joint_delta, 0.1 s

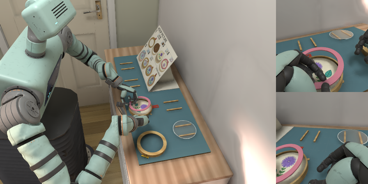R joints 47 43 -39 121 60 -65 96, 497 -10 58, -16 71 -68, 99 12 -10, 10, tips 13 24 105, 13 55 105, 5 37 63. L joints 29 41 -34 139 36 -85 116, 455 79 42, 14 -63 -77, -97 -23 1, 1, tips 14 -28 91, 16 -45 92, 5 -37 56. Torso joints 100. Base. Camera 508 -733 884, -2 73 -68, 100 4 1

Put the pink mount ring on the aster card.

Rt500500500i500500500m500500500 L517500508489563462514499t500497499i500503498m500500499 B500500500
